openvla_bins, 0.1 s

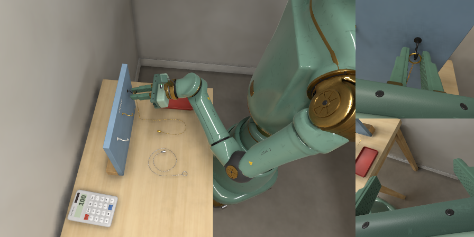R 87 -612 993, -69 63 35, -48 -76 43, 110. L -149 -86 865, -96 8 28, 7 -88 47, 18. Camera 1710, 4 -48 -88

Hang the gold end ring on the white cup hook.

128 128 128 128 128 128 255 129 128 128 126 139 122 30
